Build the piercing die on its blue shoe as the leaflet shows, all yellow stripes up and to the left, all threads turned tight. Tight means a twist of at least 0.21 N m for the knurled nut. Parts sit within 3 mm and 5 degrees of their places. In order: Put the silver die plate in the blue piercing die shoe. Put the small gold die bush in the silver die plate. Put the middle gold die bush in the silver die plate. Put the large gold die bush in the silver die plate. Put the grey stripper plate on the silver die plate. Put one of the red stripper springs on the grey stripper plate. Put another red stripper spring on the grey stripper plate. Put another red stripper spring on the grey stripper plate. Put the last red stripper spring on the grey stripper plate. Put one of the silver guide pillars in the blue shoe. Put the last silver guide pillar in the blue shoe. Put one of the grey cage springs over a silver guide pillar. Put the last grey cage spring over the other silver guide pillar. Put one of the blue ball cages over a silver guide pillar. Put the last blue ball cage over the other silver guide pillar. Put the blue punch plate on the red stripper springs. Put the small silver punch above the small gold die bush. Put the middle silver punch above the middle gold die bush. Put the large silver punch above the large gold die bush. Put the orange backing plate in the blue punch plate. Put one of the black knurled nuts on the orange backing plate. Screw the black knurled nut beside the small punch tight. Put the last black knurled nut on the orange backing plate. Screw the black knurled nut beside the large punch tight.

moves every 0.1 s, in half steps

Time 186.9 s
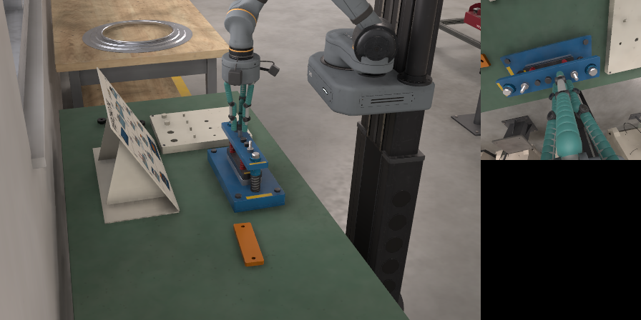C529 R500678623499600500428499569019e539559618

R498510500
R498510500
R500510500
R498510500
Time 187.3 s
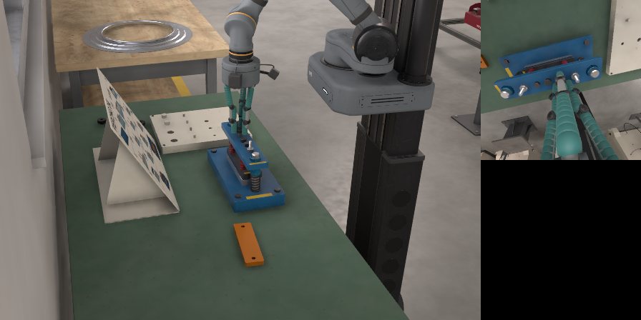C529 R500680623499600500428499569019e537560618

R498510500
R498510500
R498510500
hold
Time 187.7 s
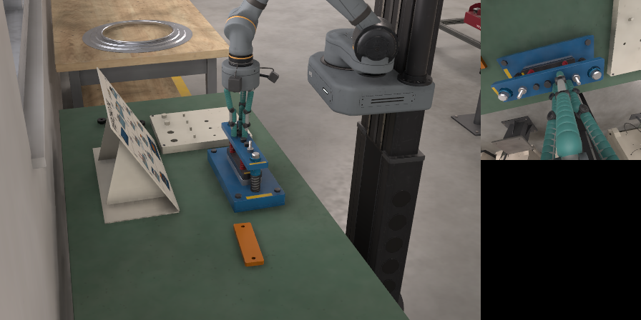C529 R500682623499600500428499569019e536562619

hold
hold
R498500500500500500510
R498500500500500500505
hold
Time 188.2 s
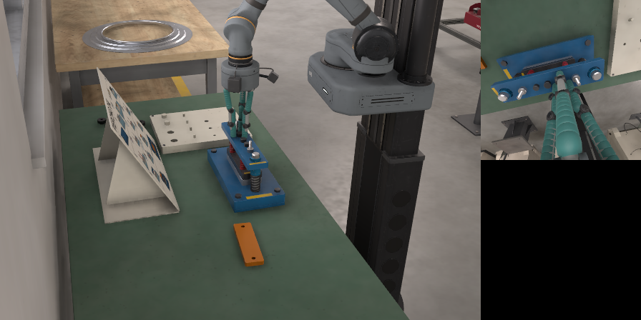C529 R499682623499600500428500569024e535562619

hold
R502492500
R502478500
R502458500
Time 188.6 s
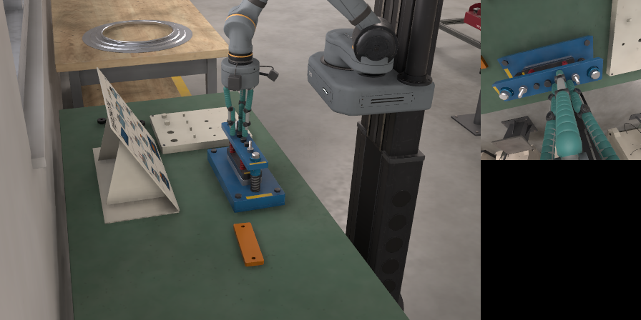C529 R499680623499600500428499569024e537560619

R500436500
R503434486500500500540
R513452461500500500540
R520476435500502498540
